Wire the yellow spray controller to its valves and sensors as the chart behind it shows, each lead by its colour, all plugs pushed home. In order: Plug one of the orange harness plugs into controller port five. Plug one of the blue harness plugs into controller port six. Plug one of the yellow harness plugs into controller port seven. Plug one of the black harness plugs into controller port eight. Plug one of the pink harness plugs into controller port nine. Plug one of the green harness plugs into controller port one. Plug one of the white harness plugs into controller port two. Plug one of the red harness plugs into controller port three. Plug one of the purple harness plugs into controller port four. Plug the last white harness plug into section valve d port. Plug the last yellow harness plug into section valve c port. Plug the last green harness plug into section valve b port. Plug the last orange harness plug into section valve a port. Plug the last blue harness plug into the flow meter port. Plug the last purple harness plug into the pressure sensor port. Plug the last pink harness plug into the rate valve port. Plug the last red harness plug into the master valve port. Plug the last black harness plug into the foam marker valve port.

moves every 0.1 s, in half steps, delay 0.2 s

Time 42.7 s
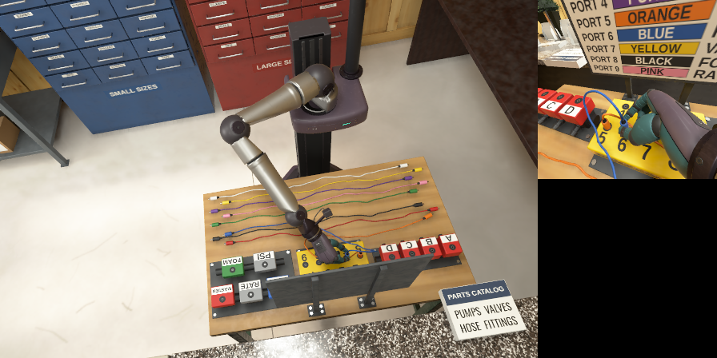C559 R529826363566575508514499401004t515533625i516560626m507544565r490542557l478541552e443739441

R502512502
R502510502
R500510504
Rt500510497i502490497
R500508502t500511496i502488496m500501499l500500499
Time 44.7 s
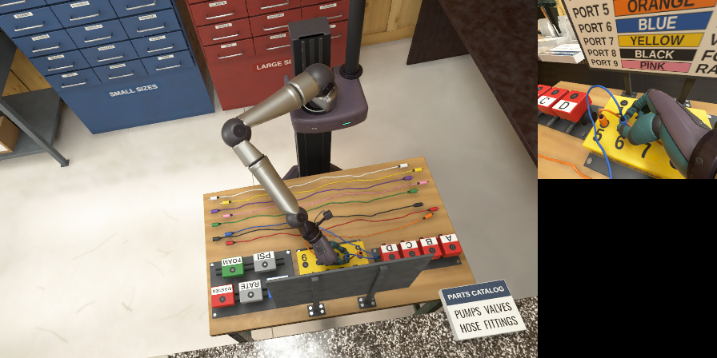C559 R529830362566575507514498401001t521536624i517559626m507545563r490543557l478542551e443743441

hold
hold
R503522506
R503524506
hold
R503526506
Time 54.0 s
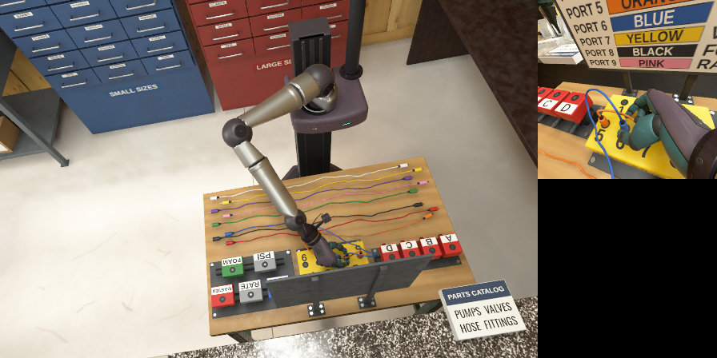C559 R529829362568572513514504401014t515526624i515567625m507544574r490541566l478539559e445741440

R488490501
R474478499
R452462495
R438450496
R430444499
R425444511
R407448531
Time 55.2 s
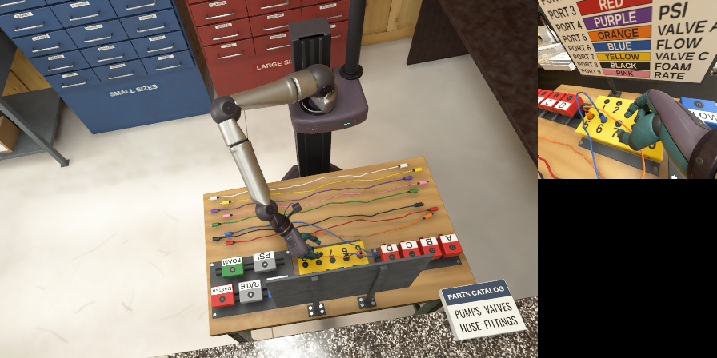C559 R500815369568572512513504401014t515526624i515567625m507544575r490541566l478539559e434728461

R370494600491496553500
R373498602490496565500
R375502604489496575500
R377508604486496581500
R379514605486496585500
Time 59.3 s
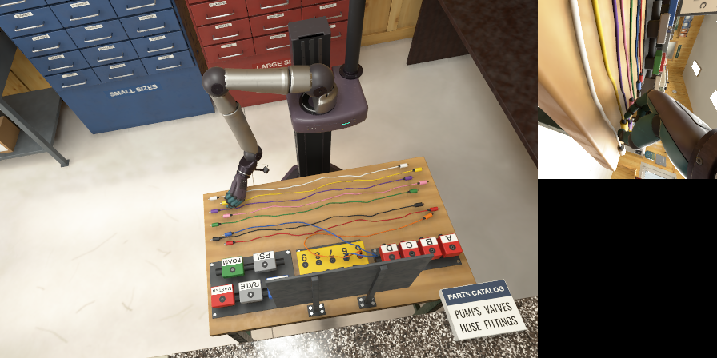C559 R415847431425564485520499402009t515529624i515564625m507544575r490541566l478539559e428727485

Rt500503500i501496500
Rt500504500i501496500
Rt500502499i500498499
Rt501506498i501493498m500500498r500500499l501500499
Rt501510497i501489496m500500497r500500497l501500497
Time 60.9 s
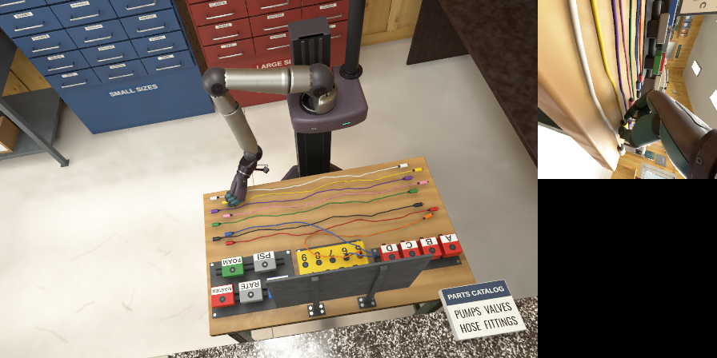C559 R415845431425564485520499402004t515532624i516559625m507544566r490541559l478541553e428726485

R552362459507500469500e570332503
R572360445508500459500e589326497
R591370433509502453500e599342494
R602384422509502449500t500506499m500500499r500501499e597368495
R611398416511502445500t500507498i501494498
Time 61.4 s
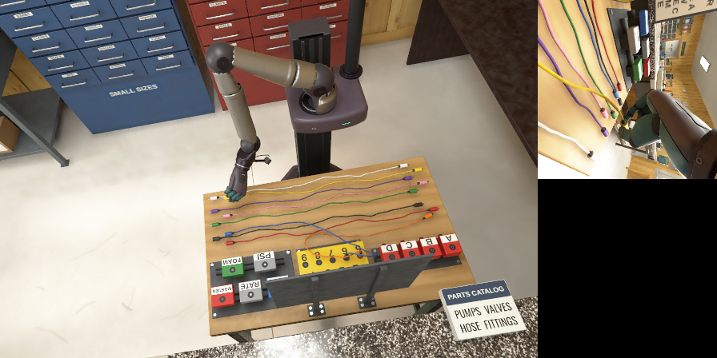C559 R425821423439579488519499402004t515532624i516559625m507544566r490541559l478541553e441696485

R613410411512502441500
R617422409512502437500t501509498i501492498m500500499
R620432405510502435500t501510497i501491497m500501498r499501499l500501499
R622442403510502435500t501511497i502489497r499501498
R624452402511500433500t501512497i502488496
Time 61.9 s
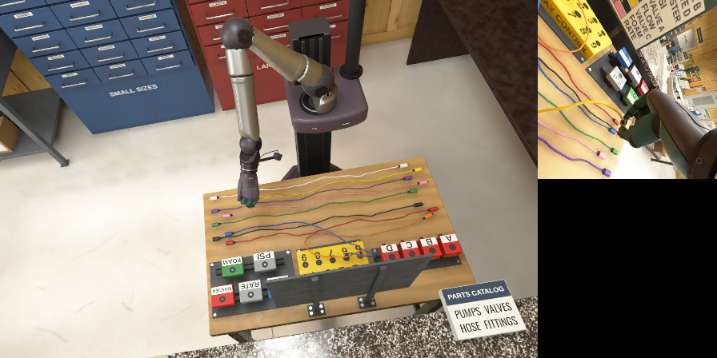C559 R449804406475597495517499401004t515533624i516559625m507545564r490542558l478541552e455680484

R626462400511500433500t501514496i502487495
R626470400509500433500l500500499
R628480400508502435500
R630490400508502437500t502514496
R630502400508502440500
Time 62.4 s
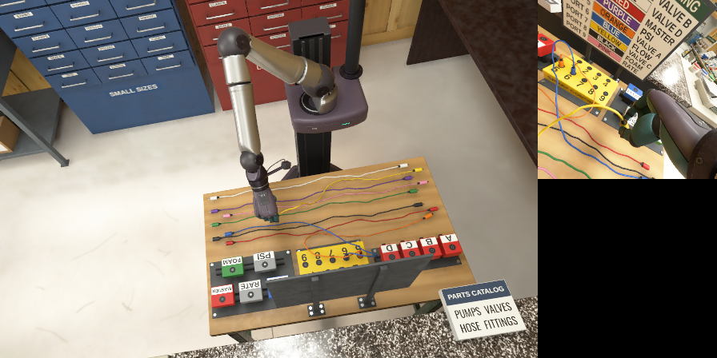C559 R476797386520598502516499401004t515533624i516558625m507545563r490543556l478542551e449688476

R632516400508502442500t502512496i502489496
R630532404507502446500t502514496i502487496
R630550408507502450500
R618570419504500460500
R601592432503502470500
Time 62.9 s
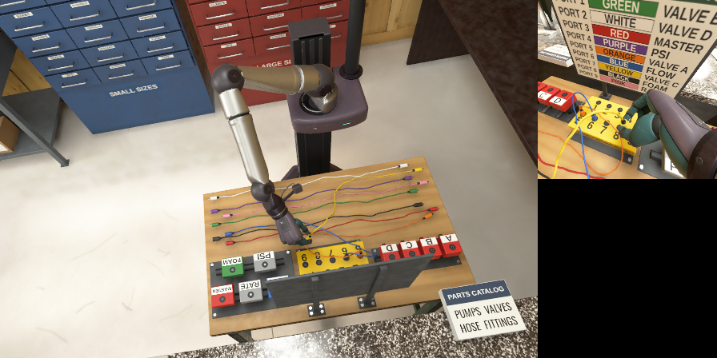C559 R503800366556582507515499401004t515533624i516559625m507545563r490543556l478542551e443708457

R575600453
R547596474501502492500
R525580492
R510564503
R503548514t501509497i501491497
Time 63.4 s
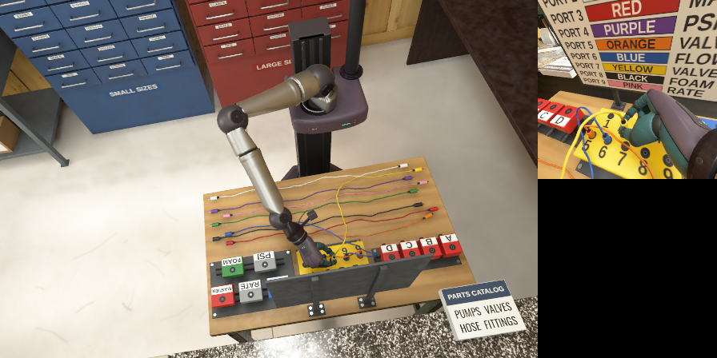C559 R518817356567574509514499401004t515533624i516559625m507545563r490543556l478542551e443732443

R498532522t501505498i501494498
R495518526m500500501r500500501l501499501
R495508526
R498502520i501495498m500499501l501499502
hold
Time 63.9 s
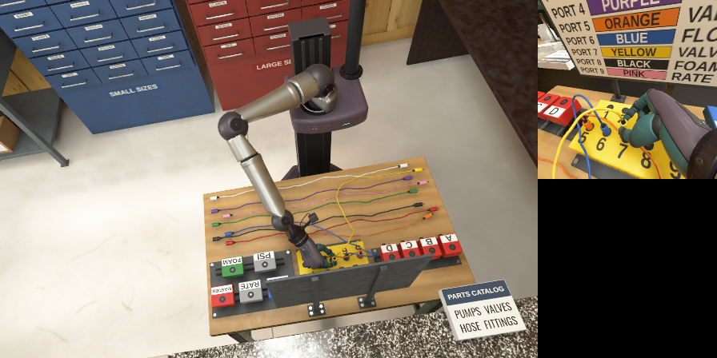C559 R518824359567574508514498401005t515532624i516559625m507545564r490543557l478541551e441738445

hold
R502498504
hold
hold
hold
hold
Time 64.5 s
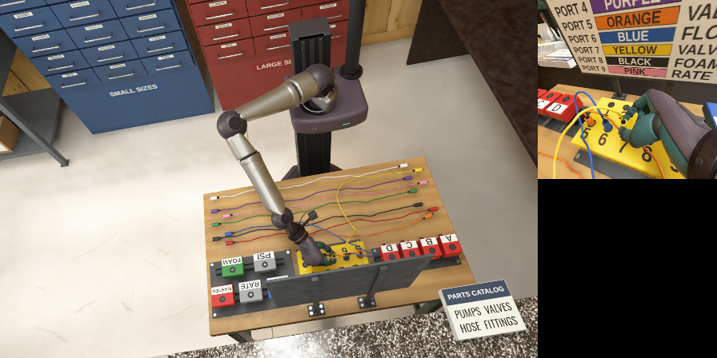C559 R518824361567574508514499401004t515532624i516559625m507544564r490543557l478541552e441737445

hold
R500498504
hold
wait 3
R500504502499500506500
R500508502499500510500
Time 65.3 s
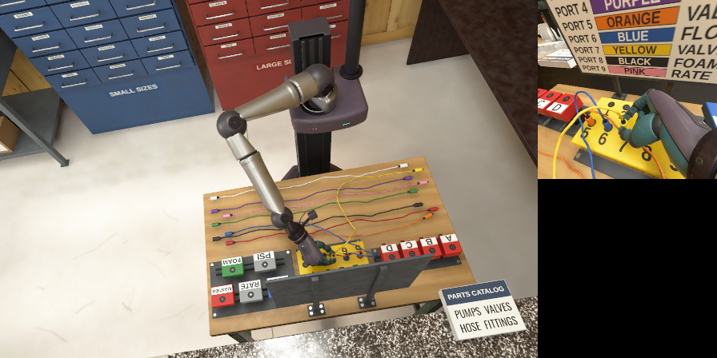C559 R517824361567574508514499401004t515532624i516559625m507544564r490543557l478541552e440737446

R500510502499500510500
R500508500
R500508500500500504500
R500508502
R502508502
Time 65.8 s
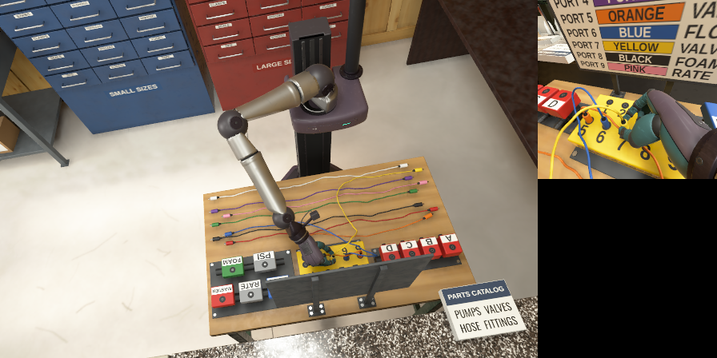C559 R517826361563577508514499401004t515532624i516559625m507544564r490543557l478541552e442736444

R502510502
R500510502
R500508504
R500506504t500507499i501493499m499500501r500499501
Rt500508498i501492498m499500500r500499500
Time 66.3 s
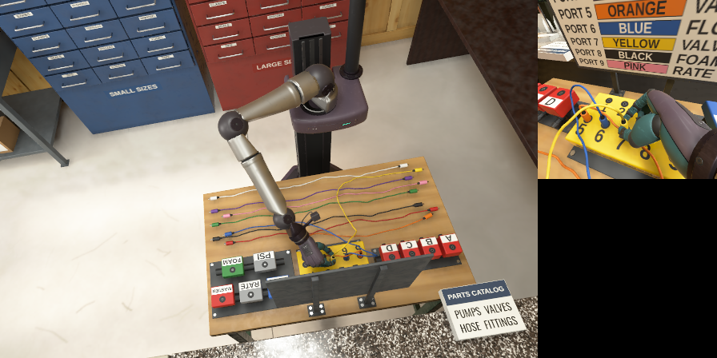C559 R517828361563577508514499401004t516532624i516559625m507544564r490543557l478541552e442737444

Rt500510498i501490497m500501499r500500499l500501499
Rt500511497i502488496
Rt500513496i502487495
Rt500514495i502486495m500500499r500501499l500500499
hold
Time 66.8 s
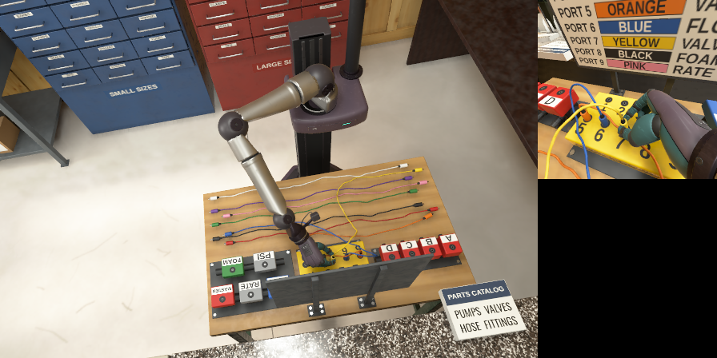C559 R517828361563577508514499401004t517533624i516558625m507545564r490543557l478542552e442737444

hold
hold
hold
hold
hold
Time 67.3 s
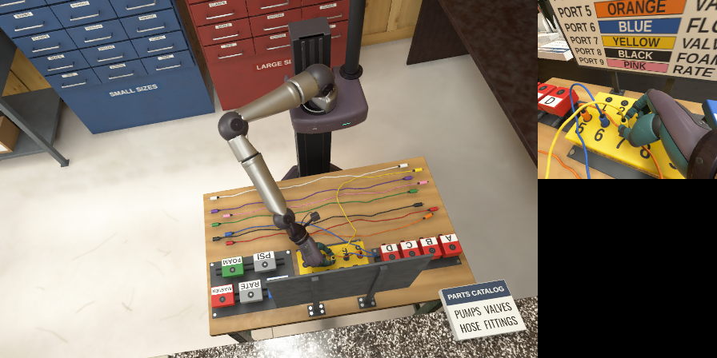C559 R517829361563577508514499401001t517535623i516557625m507545563r490543556l478542551e442737444

hold
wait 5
R500504502t499515495i503484494
R500508502t501524490i505476488m500500501
R500512504t501527488i505473486
R500514504t501527488
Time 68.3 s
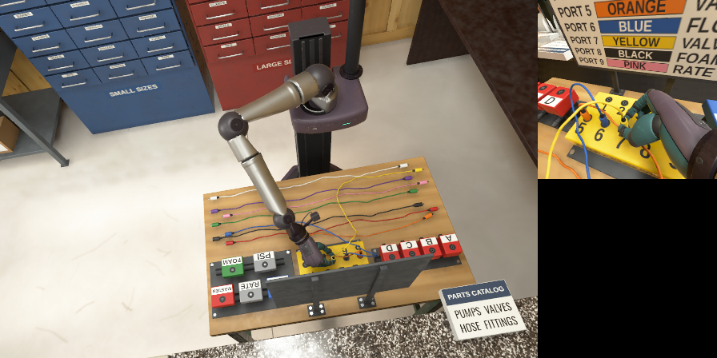C559 R517829361563577508514499401001t518535623i516557625m507545563r490543556l478542551e442738444

R500516504m500500499
R500516504i505473486
R502518504t499527488i505472486
R502518504
hold
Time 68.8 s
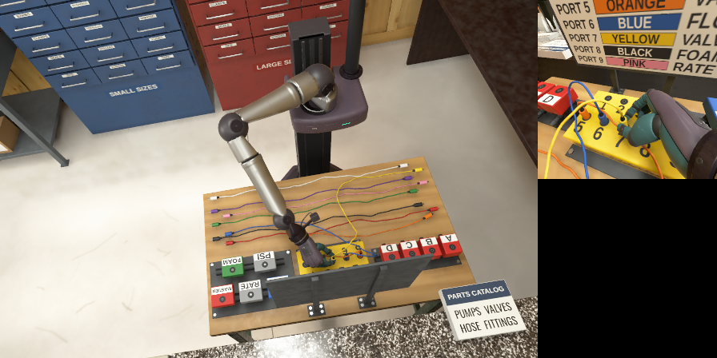C559 R517831361563577508514499401000t520536623i516557625m507545563r490543556l478542551e441740444

hold
hold
hold
R504508504
R504502504t497519493i504480491m500500502r500499502l501500501
R504498504t496504499i501496498m500499507r500499503l501499503
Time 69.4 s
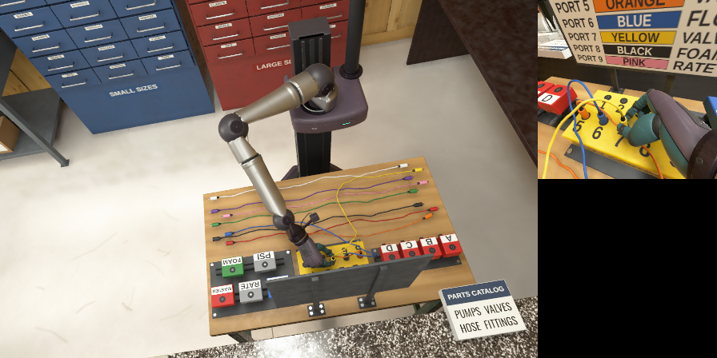C559 R517831361563577508514498401000t521536623i516558625m507545562r490543556l478542551e441740444

R504496504t495492501i499508500m499500507r500498508l501498507
Rt494491501i497509500m499498508r500498507l500498504
Rt494491501i497509500m500500503
Rt498495500i499504500m500500502r500499503l500500502
Rt500499500m500500502
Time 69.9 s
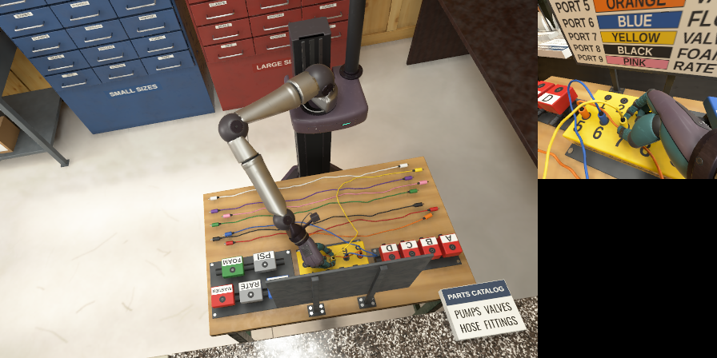C559 R517831361563577508514499401011t516528624i516565625m506543571r490541564l478539556e442739444

Ri500499500m500500502
R500498502m500500502l501500502
R494494501t500504499i500498499
R482484500t501511498i501490498m500500499r500501498l501500499
R464472496t501505499i501496499m500500501r500501500l500499500
R444456495t501511497i501489497m500500498r500500498l500500498
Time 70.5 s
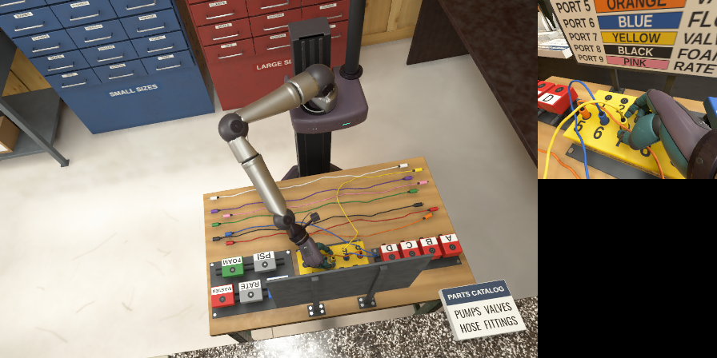C559 R517830361563577508514499401012t515528624i515567625m506544574r490540566l479539559e441739444

R446444499500502500500t499495501i499504501m500500501r500500501l500500501
R463434508500506502500i499505502
R505436529501522508500t499491502
R551444551500544518500t500496501
R584458569501564526500t500499500
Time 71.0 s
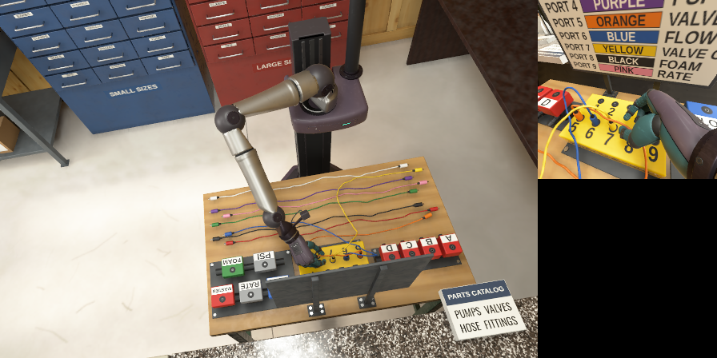C559 R508821361562578507512499401009t515530624i515564625m506544574r490540566l479539559e440729449

R597470576505576533500e604370440
R597482572509582535500e638386409
R592490567513582535500
R586494563517582534500
R583496558519582534500e683470395
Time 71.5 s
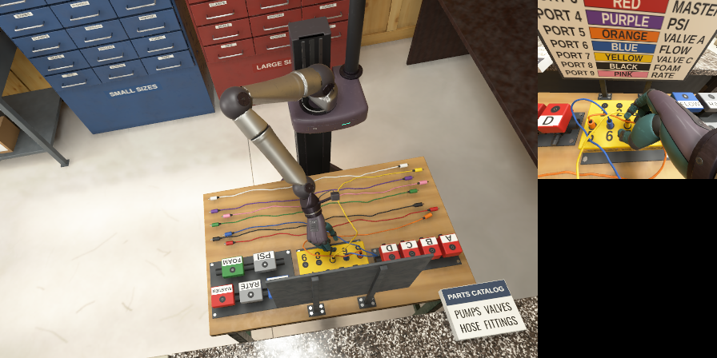C559 R523814372546588485468500405012t515528624i515566626m506544574r490541566l479539559e458706438

R583498556523584530500e674494407
R583500552525584529500e661522415
R583502550530582525500
R582504548532582521500
R580506546535582515500
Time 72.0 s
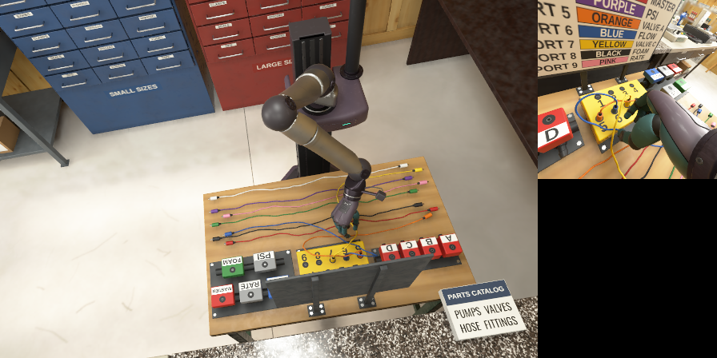C559 R538814381516596479422500438012t515528624i515566626m506544574r490541566l479539559e491704420

R580508544537582512500
R578508542538584506500
R576510540538582502500
R573510539538582498500
R571512539537582496500e536580477
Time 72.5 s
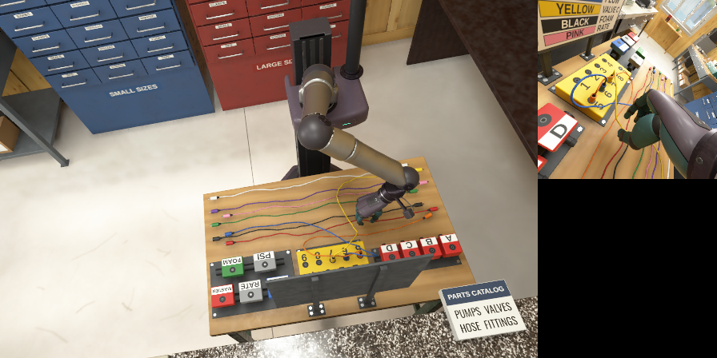C559 R553815390500600498401500490012t515528624i515566626m506544574r490541566l479539559e510716412

R569512539535582491500
R566514541533582487500
R566516541532582483500
R566518543530582479500
R570520545527582474500
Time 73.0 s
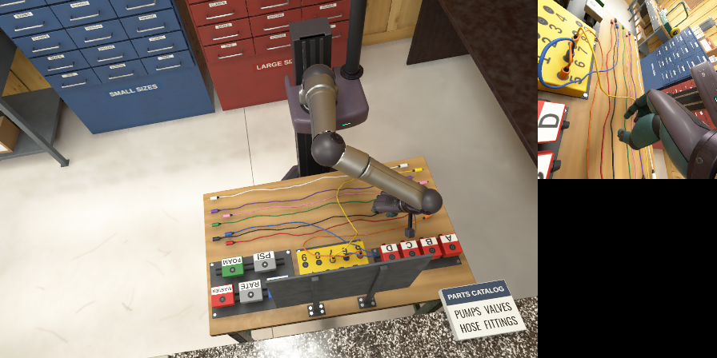C559 R568818399510597520411500545012t515528624i515566626m506544574r490541566l479539559e515730408

R572522547525582472500
R575526552521584470500
R581532556519584468500
R585540559513578467500
R590550561509568471500
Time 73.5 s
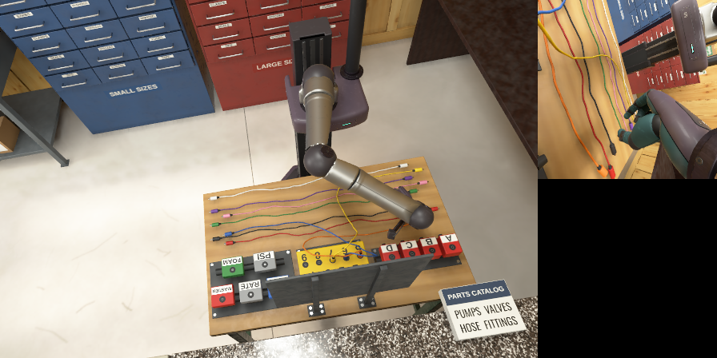C559 R583822408539589523449500586012t515528624i515566626m506544574r490541566l479539559e505741407

R581558554506550478500
R564562542503530486500
R541552528501514492500
R521534516
hold
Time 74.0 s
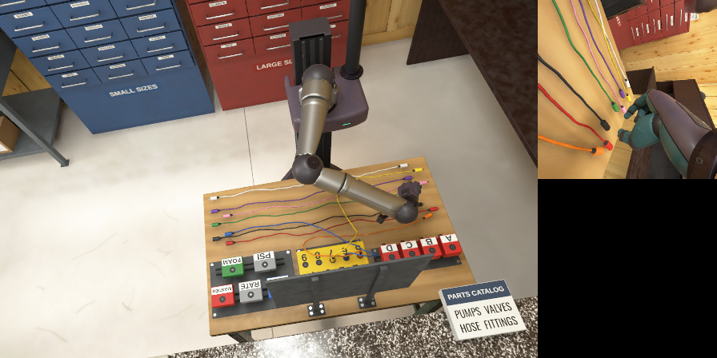C559 R600832418558581510484499599012t515528624i515566626m506544574r490541566l479539559e501753408

hold
hold
hold
hold
hold
hold
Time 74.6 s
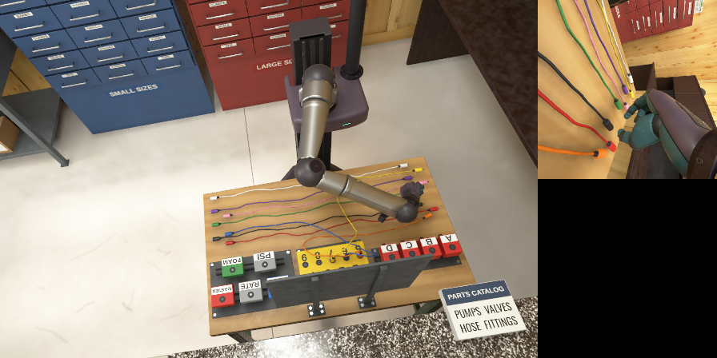C559 R602835419560580509486500599012t515528624i515566626m506544574r490541566l479539559e501755408

R496498500
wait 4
R500518500501500488500
R502536498505498474500
R502550496506498464500
R500550498506498462500
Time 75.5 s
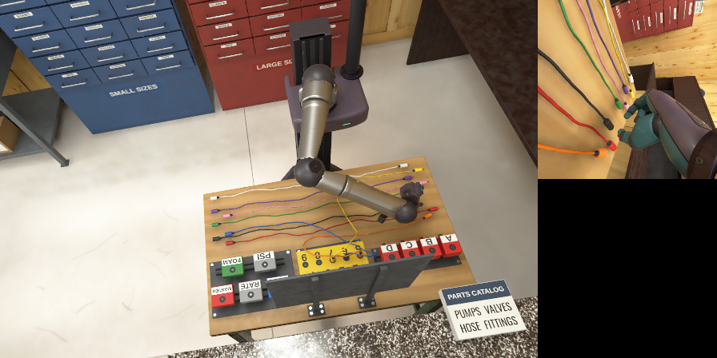C559 R602837418563577509485500599012t515528624i515566626m506544574r490541566l479539559e500758409

R500544500503498472500
R498536502502500484500
R500526502
R498520502500500498500
hold
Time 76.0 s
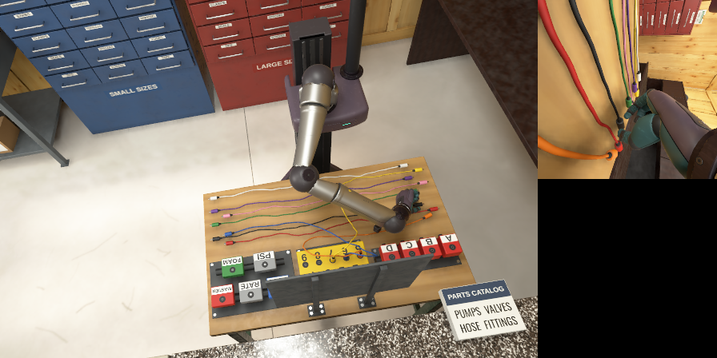C559 R603845418576564512484500599012t515528624i515566626m506544574r490541566l479539559e496772413

hold
hold
hold
Rt500505500i500495500
hold
Ri501494500
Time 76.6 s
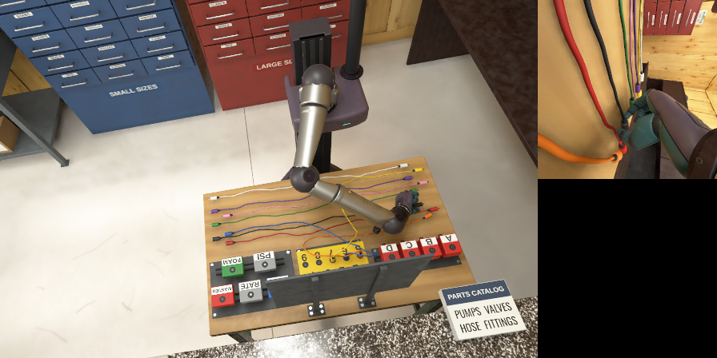C559 R603847418576564512484500599012t515528624i515565626m506544574r490541566l479539559e497773413

Rt500504500i501493499
Ri501493499
Rt501500500i500497499
Rt501505498i501493498m500500499r500500499l500500499
Rt501511497i502488496m500500497r500500497l500500497
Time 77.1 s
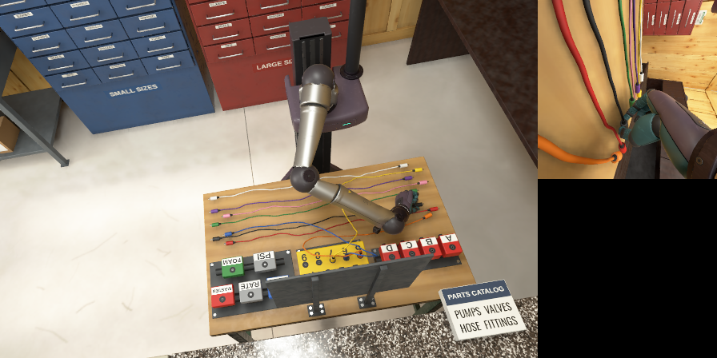C559 R603847418576564512484500599005t515532625i515561626m506544574r490541566l479539559e497773413

Rt501515495i502485495l501500497
Rt501513496m500500497r500500497
Rt501513496i503484495m500500497r500500497l501501498
Rm500500497l500500498
Rm500500497r500500497l500500498
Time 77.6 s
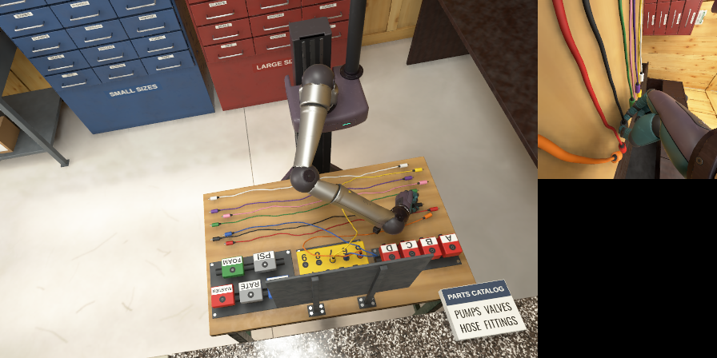C559 R603847418576564512484500599003t515534624i516560626m507544571r490540563l479539556e497773413

Rm500500497r500500497l500500498
hold
Rm500500497r500501497l500501498
R498496502
R495474506500496502500i502485494m500500497l500501498
